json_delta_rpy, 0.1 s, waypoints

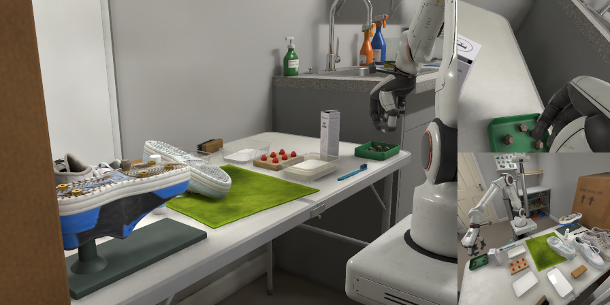R 410 -454 785, 0 0 -100, 74 -68 0, 8, tips 25 45 155, 25 88 156, 9 61 105, -14 57 94, -31 55 85. Base. Camera -164 844 1072, 66 -71 -24, -73 -68 -3

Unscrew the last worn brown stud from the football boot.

{"arm": {"position": {"x": 11.1, "y": 13.4, "z": 122.4}, "rotation": {"roll": 0.4, "pitch": 0.4, "yaw": 0.1}, "thumb": {"thumb_x": 0.0, "thumb_y": 0.1, "thumb_z": 0.0}, "index": {"index_x": 0.0, "index_y": -0.4, "index_z": -0.2}, "middle": {"middle_x": -0.1, "middle_y": 1.2, "middle_z": -0.9}, "ring": {"ring_x": -0.1, "ring_y": 0.4, "ring_z": -0.2}, "little": {"little_x": 0.7, "little_y": -0.2, "little_z": -0.5}}, "base": {"forward": 0.0, "left": 1.0, "turn_left": 0.0}}
